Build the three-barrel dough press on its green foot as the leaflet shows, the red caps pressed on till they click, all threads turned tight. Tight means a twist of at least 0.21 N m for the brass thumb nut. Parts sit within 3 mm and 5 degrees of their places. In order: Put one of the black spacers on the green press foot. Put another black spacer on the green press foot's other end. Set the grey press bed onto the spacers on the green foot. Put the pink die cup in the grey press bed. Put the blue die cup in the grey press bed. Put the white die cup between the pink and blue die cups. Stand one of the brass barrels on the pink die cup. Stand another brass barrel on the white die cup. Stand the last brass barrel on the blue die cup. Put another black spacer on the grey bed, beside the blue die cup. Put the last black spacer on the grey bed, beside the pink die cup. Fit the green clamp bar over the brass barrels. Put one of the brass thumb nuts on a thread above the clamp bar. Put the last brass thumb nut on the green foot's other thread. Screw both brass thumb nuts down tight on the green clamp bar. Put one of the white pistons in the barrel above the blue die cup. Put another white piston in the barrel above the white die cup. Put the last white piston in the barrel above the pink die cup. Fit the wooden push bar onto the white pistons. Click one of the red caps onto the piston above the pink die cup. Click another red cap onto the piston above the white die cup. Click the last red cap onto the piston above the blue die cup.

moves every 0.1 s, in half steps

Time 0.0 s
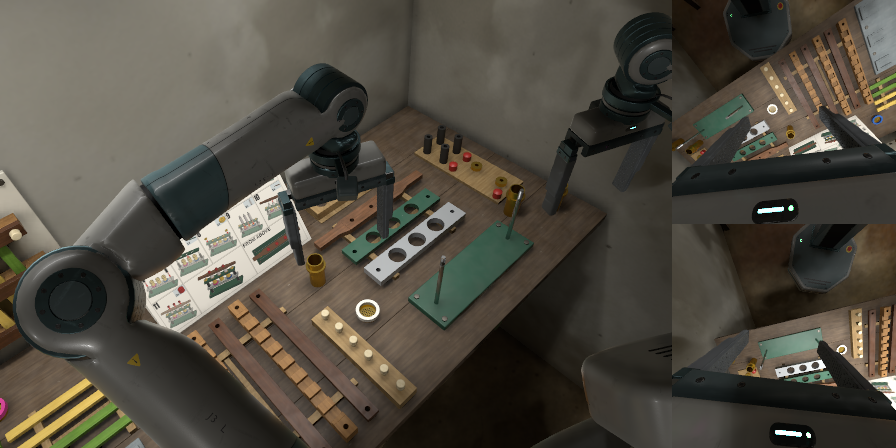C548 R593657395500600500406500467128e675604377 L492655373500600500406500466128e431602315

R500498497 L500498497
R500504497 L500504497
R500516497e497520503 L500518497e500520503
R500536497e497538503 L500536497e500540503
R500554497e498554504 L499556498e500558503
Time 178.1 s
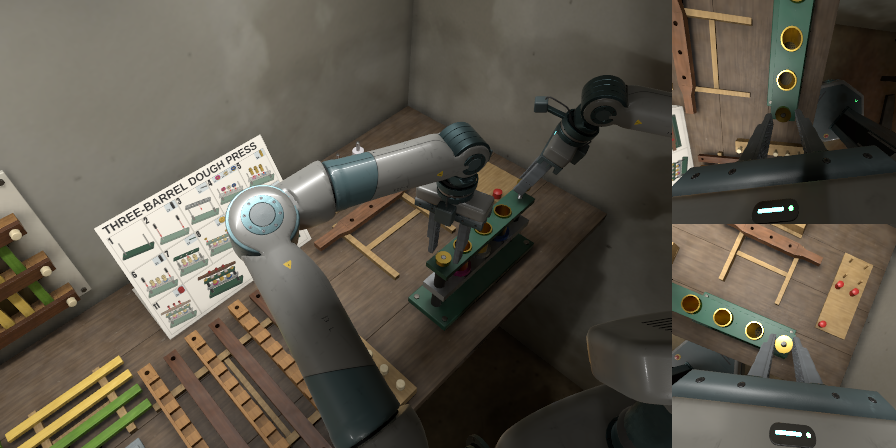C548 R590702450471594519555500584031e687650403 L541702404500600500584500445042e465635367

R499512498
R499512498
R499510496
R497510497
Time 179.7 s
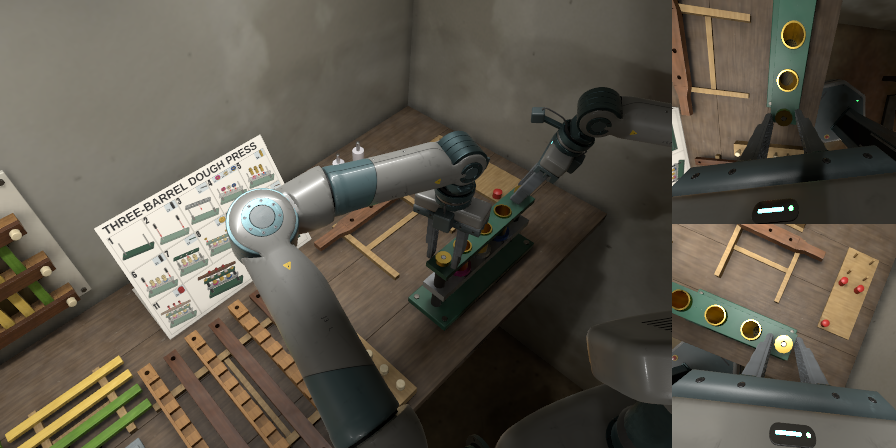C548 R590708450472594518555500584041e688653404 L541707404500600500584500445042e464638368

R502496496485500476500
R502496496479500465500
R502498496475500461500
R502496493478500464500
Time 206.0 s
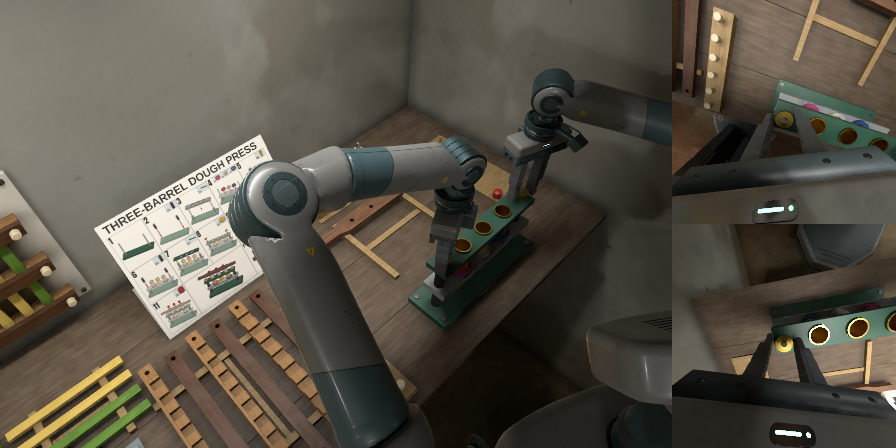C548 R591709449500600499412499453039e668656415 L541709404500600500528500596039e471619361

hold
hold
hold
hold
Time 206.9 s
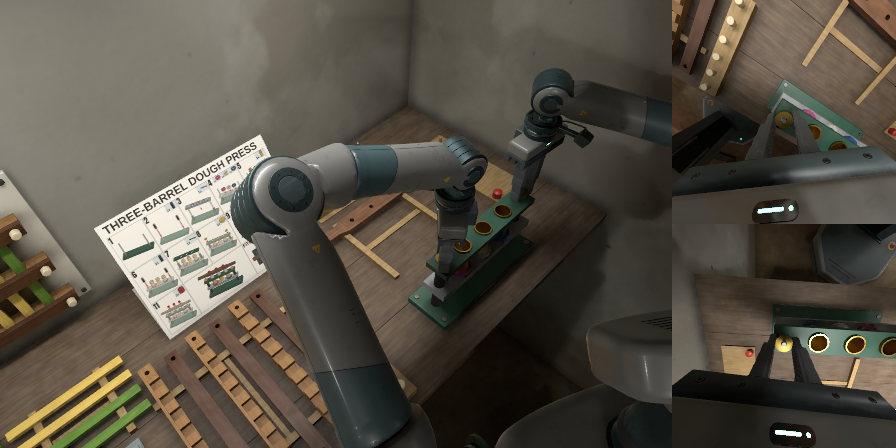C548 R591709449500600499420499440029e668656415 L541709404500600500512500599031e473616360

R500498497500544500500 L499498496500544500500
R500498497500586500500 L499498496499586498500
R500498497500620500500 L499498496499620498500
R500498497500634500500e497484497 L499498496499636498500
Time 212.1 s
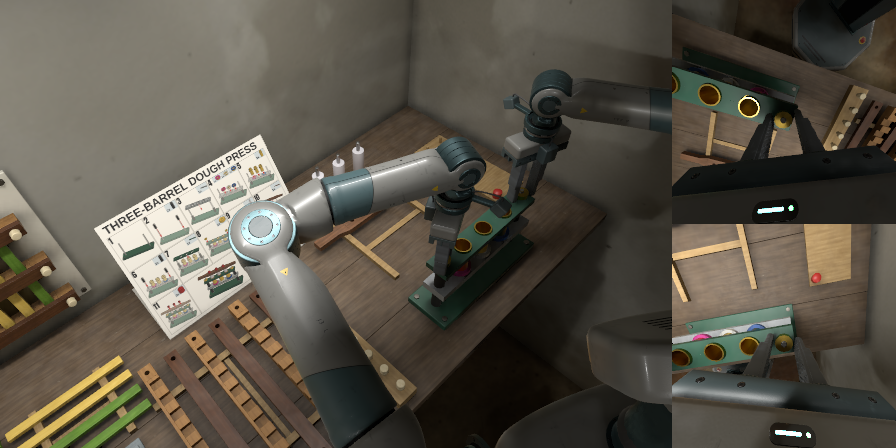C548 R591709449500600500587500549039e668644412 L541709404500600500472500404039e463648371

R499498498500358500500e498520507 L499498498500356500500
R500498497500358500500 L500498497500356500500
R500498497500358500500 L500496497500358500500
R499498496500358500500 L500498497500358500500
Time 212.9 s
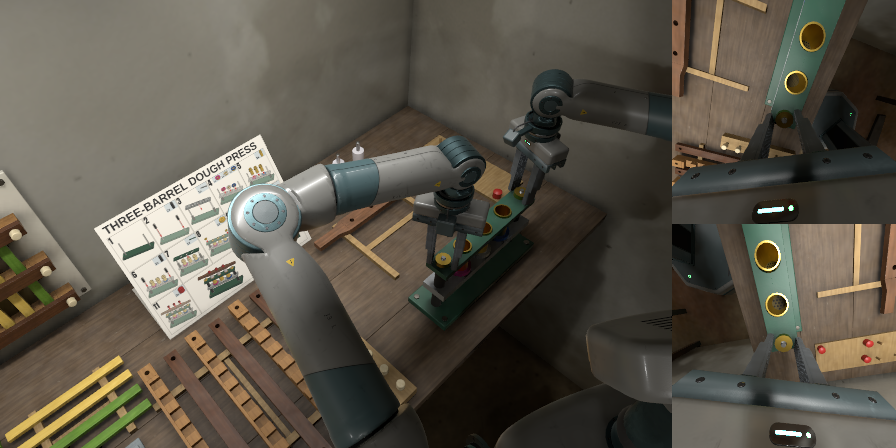C548 R591709449500600500452500588039e668650413 L541709404500600499596500472039e465635367

R499498496500358500500 L499498496501358502500
R500498497500356500500e495518507 L499498498500358500500
R499498498502364499500 L499498498502358499500
R499498498502400499500 L499498498502356499500e519452482
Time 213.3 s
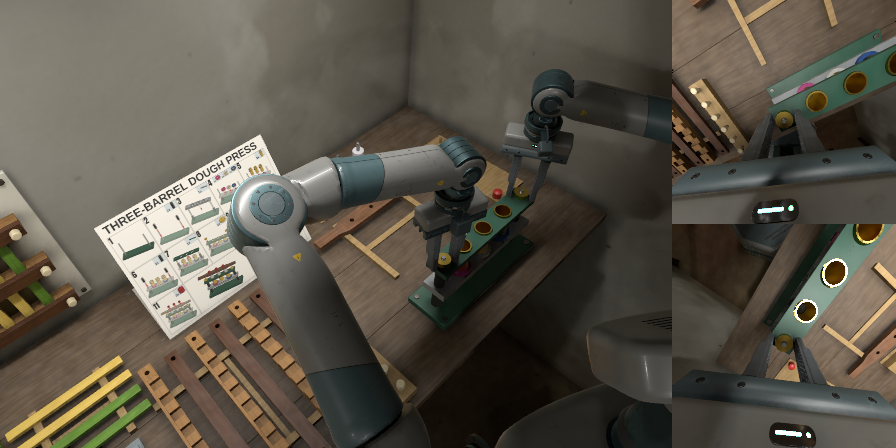C548 R591709449500600500404500529039e668653414 L541709404500600500588500548039e467628365

L499498496500356500500
L499498498500358500500
L499498498500366500500
R499498498500498500500 L499498498500402500500
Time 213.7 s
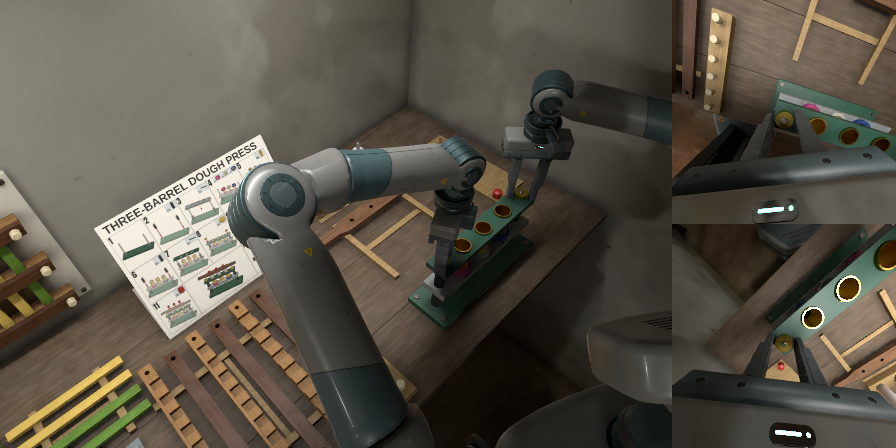C548 R591709449500600500401500514039e668654414 L541709404500600500530500596039e470620361

L499498498500444500500
L497498497500476500500
hold
hold
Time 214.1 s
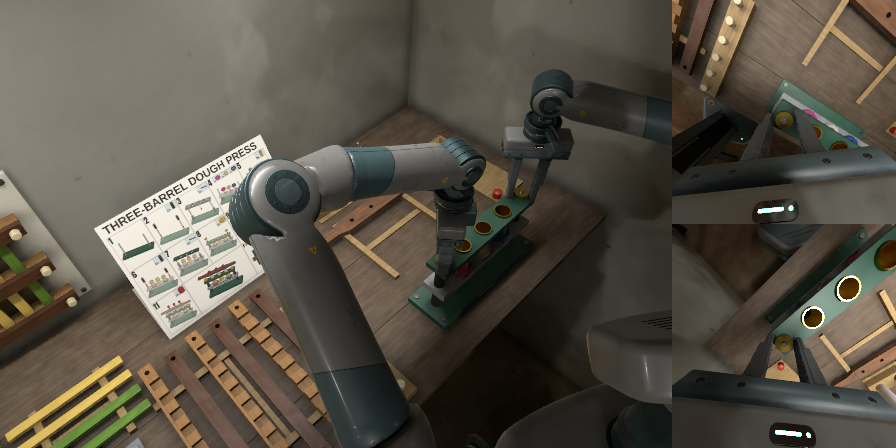C548 R591709449500600500401500513039e668654414 L541709404500600500513500599039e472617360

hold
L500498497
R499498496500500500461 L500498497500502500461
L500500497
hold
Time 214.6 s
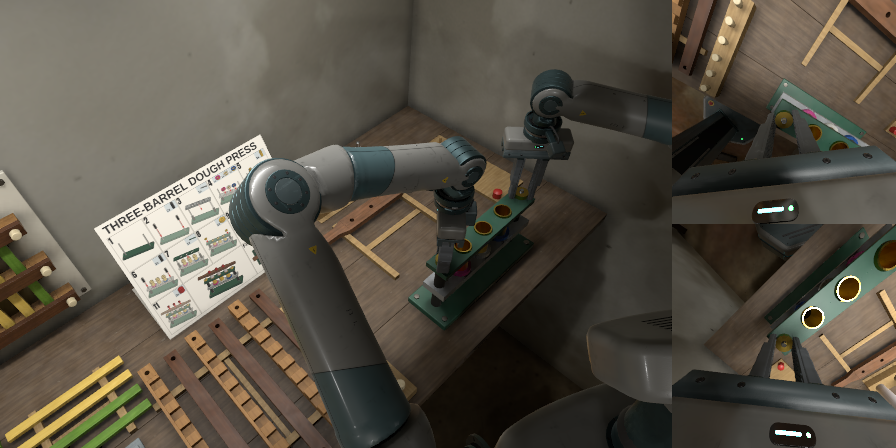C548 R591709449500600500401500513029e668654414 L541709404500600500514500599031e472617360

L499498496500500500500
R500498497500524500500 L499498496500522500500
R500498497500564500500 L499498496500564500500
R500498497500602500500 L499498496500604500500
R500498497500626500500e497484497 L499498496500628500500
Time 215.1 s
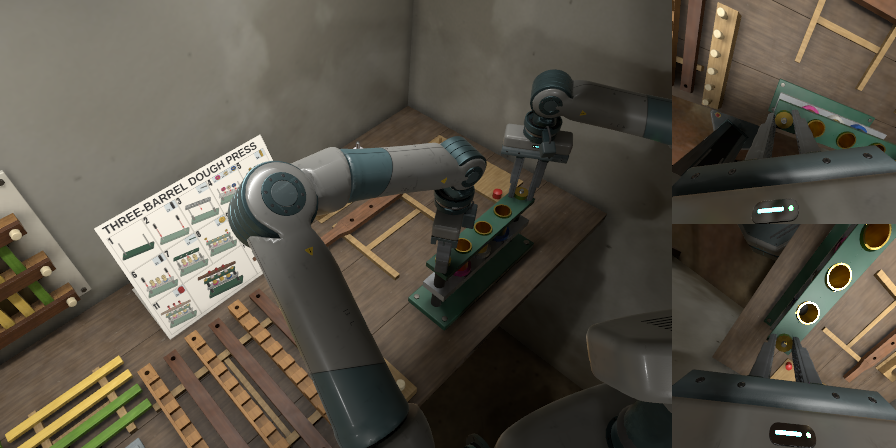C548 R591709449500600500408500539029e668653414 L541709404500600500538500592031e470620362

R500498497500634500500 L499498496500638500500e478550521
R500498497500638500500 L499498496500640500500
R499498498500638500500 L499498496500642500500
R499498498500638500500 L499498496500642500500
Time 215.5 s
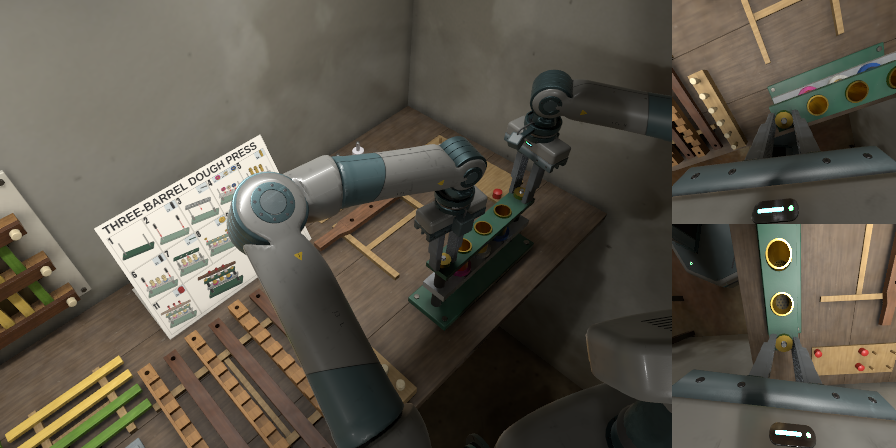C548 R591709449500600500458500591029e668650413 L541709404500600500591500541031e467628364

R499498498500638500500e495484497 L499498496500642500500
R499498498500638500500 L499498496500642500500e489548517
R499498498500640500500 L499498496500642500500
R499498498500640500500 L499498496500642500500
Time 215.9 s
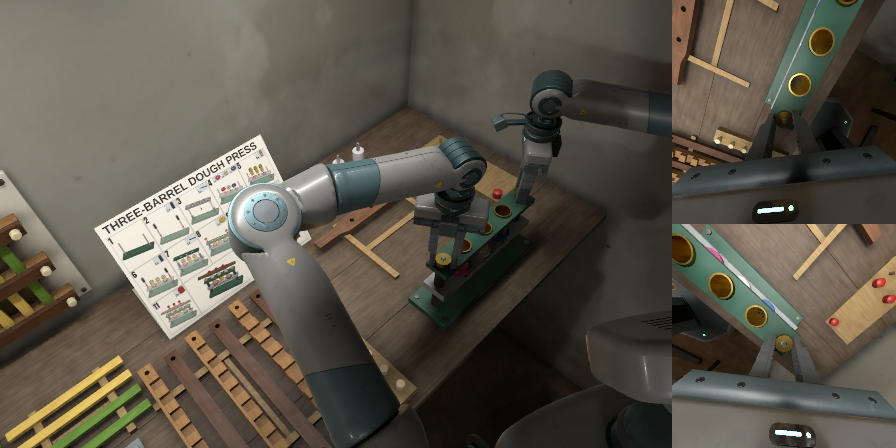C548 R591710449500600500533500595029e668647412 L541709404500600500594500465031e465635367

R499498498500628500500 L498498494500642500500
R499498498500604500500 L498498494500642500500e494542515
R499498498500578500500 L498498494500642500500
R499498498500556500500 L496498495500642500500
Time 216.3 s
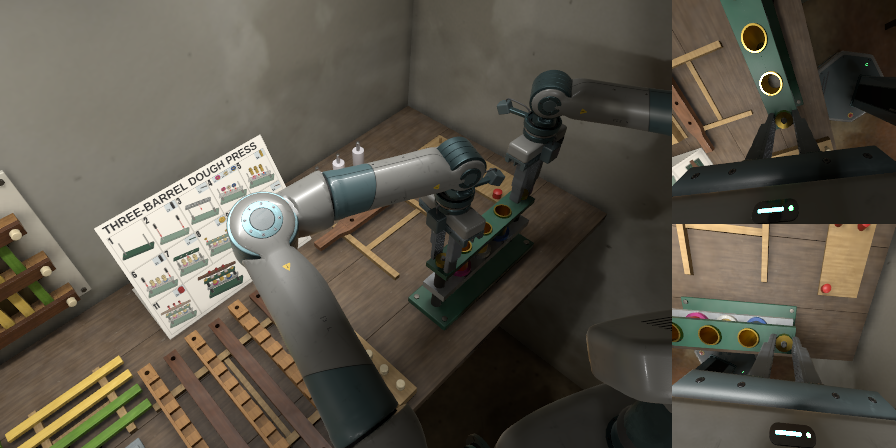C548 R591710449500600500582500558029e668645412 L541709404500600500543500410031e463642369

R499498498500540500500 L496498495500642500500
R499498498500526500500 L497498497500642500500e499534511
R499498498500516500500 L497498497500642500500
L497498497500642500500
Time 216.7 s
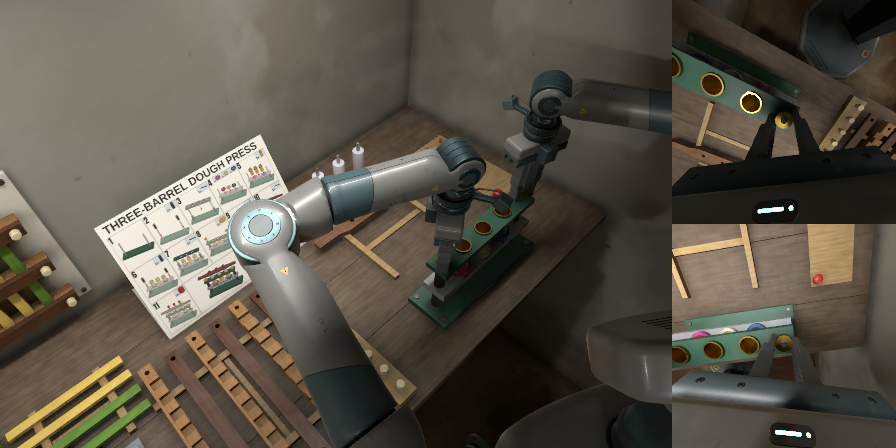C548 R591710449500600500591500542029e668645412 L541709404500600500467500406031e463647371

L497498497500640500500
L497498497500640500500
L497498497500640500500
L497498497500640500500e502530509
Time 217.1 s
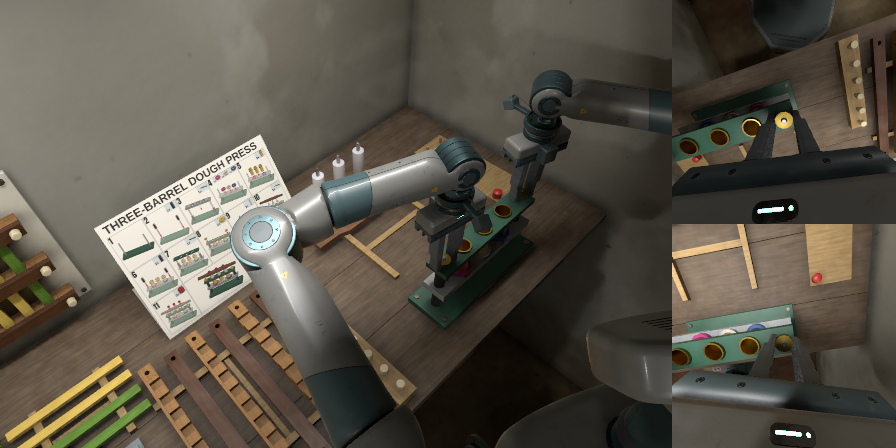C548 R591710449500600500591500540029e668645412 L541709404500600500411500455031e463653373

Re496496501 L497498497500628500500
L497498497500606500500
L497498497500580500500
L497498497500558500500
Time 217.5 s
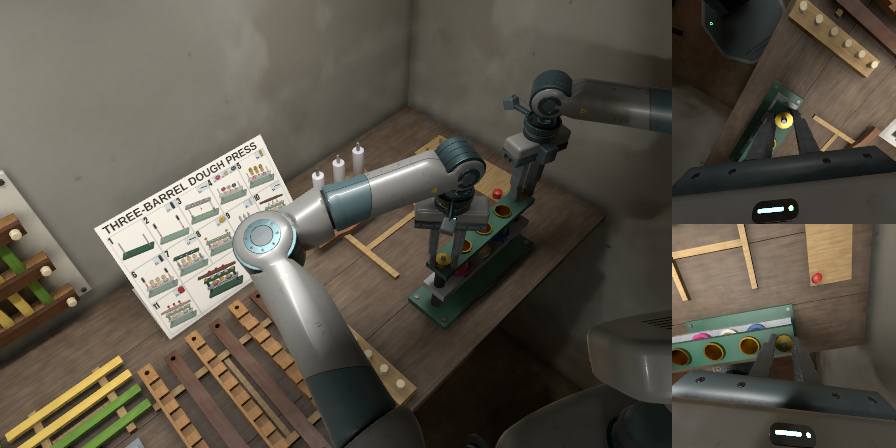C548 R591710449500600500591500540029e668644412 L541710404500600500401500517031e463656374

L497498497500540500500
L497498497500526500500
L497498497500516500500
hold
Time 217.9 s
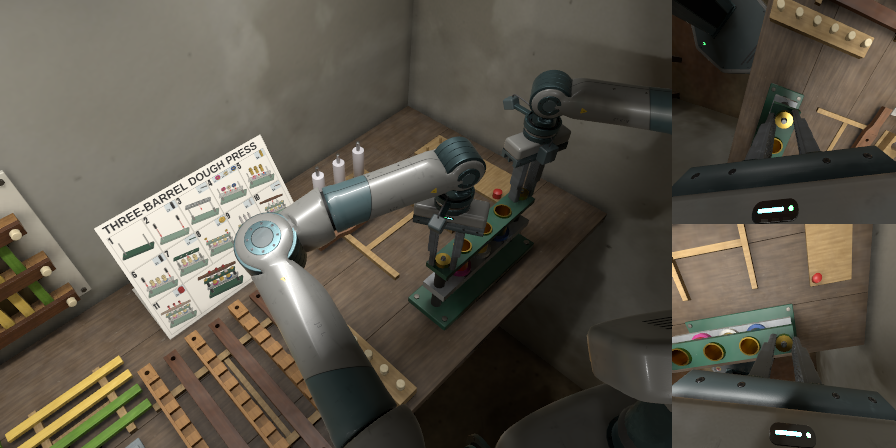C548 R591710449500600500591500540029e668644411 L541710404500600500406500534031e463657374

hold
hold
hold
R499498498500518500500 L497498497500514500500
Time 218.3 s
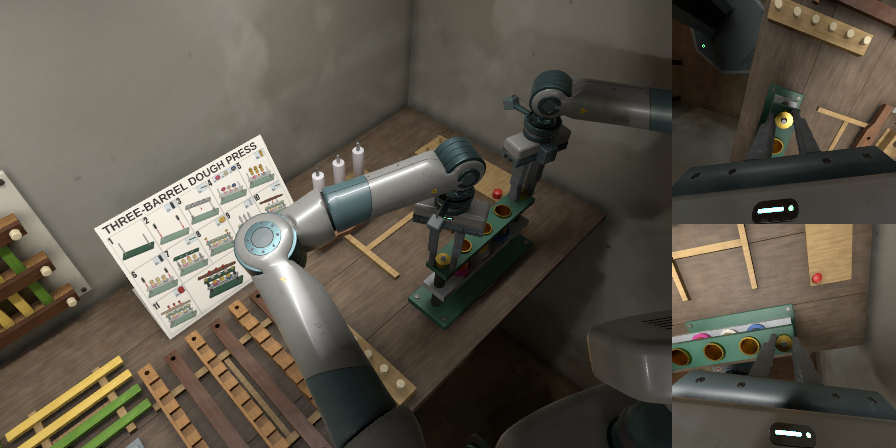C548 R591710449500600500592500540029e668644411 L541710404500600500407500536031e463658374

R499498498500532500500 L497498497500524500500
R499498498500532500500 L497498497500524500500
hold
hold
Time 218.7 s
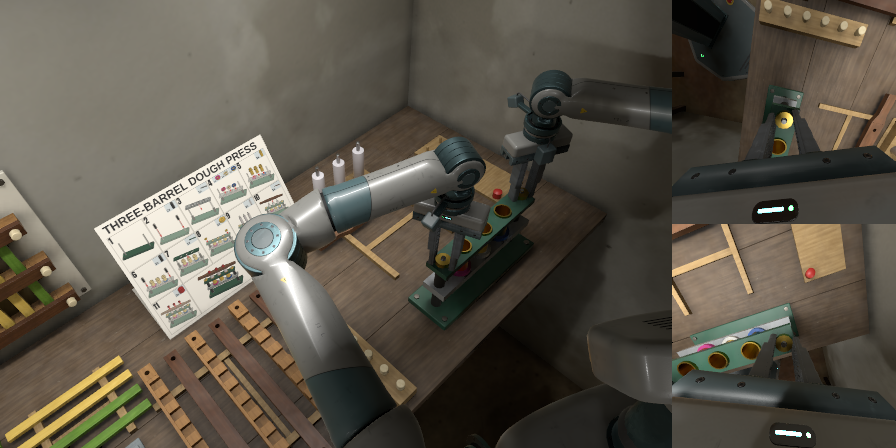C548 R591710449500600500596500526029e668643411 L541710404500600500411500546031e463658374

R499498498500504500500
hold
hold
hold
R499498498500518500500 L499498498500512500500
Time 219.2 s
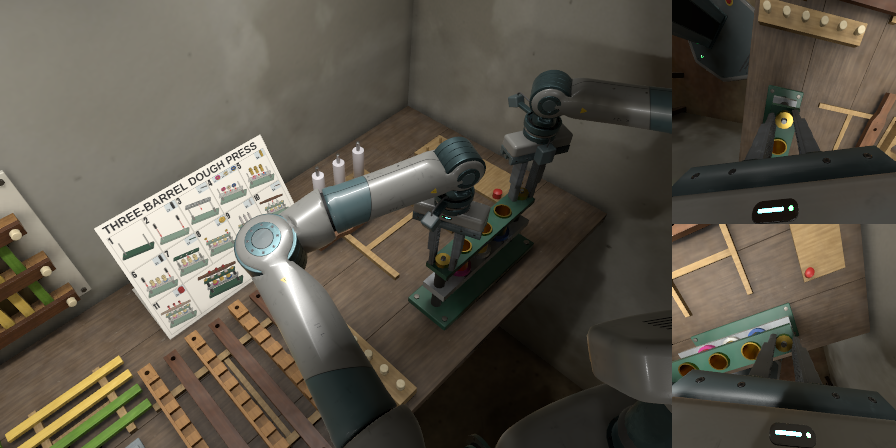C548 R591710449500600500597500525029e668643411 L541710404500600500411500546031e463658374

R499498498500532500500 L499498498500524500500
R499498498500532500500 L499498498500524500500
hold
hold
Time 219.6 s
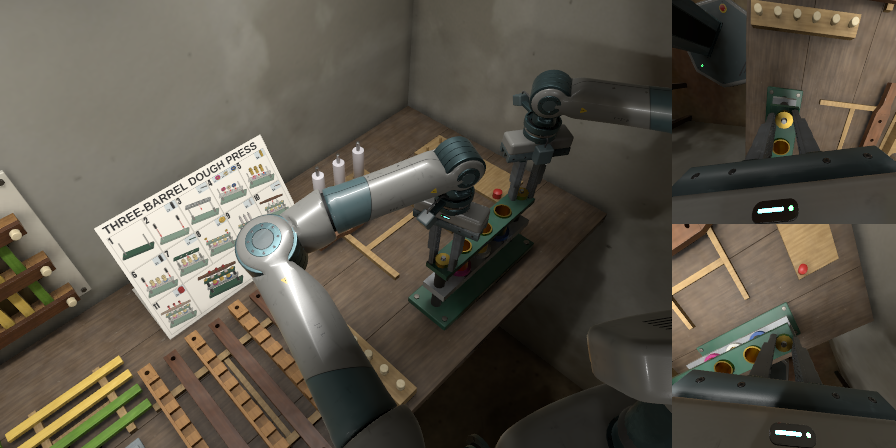C548 R591710449500600500599500512029e668643411 L541710404500600499417500555031e463659374

hold
hold
R499498498500512500500 L497498497500514500500
R499498498500520500500 L497498497500526500500
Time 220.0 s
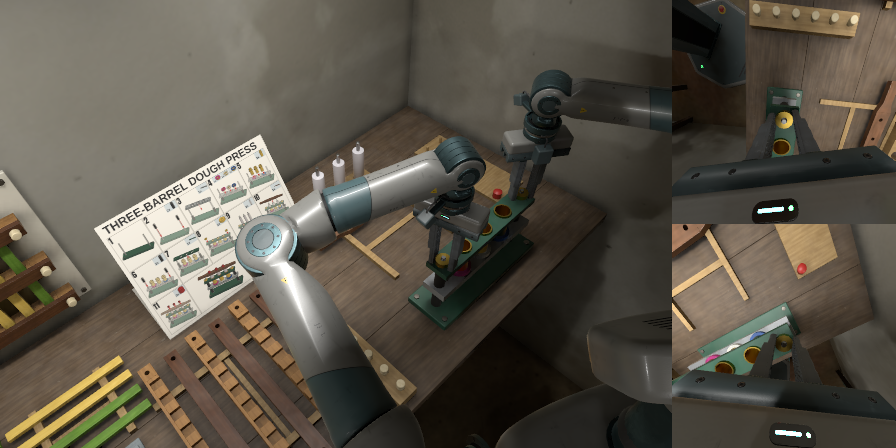C548 R591710449500600500600500510029e668643411 L541709404500600499418500557031e463659375

L499498498500526500500
hold
hold
hold
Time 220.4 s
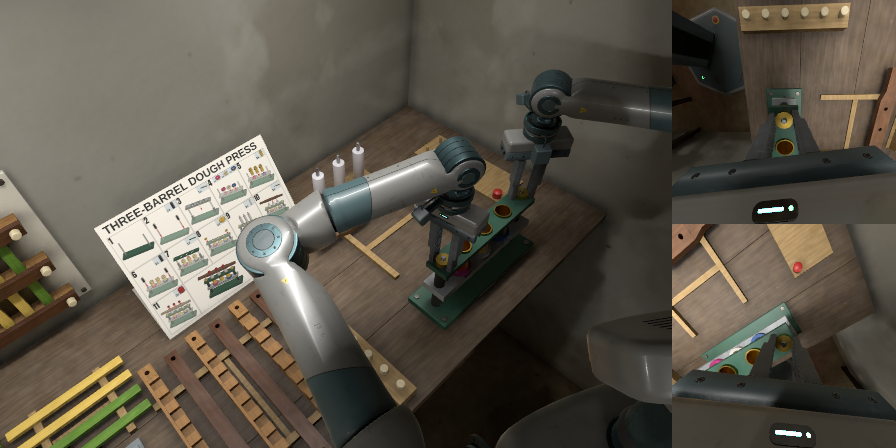C548 R591710449500600499600500503029e668643411 L541709404500600499425500566030e464660375

hold
L499498498502518499500
L499498498502532499500
L497498497502532499500
